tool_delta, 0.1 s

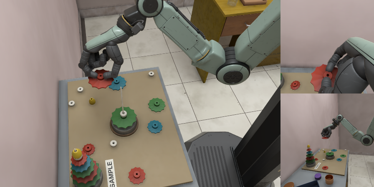R -119 556 494, -8 89 -46, -99 -1 15, 6, tips 22 38 129, 25 72 131, 8 54 76, -14 52 67. Camera 782, 0 79 62, 100 0 0

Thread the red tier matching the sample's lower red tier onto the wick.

R519461491496501509494t502515493i502486492m500500500
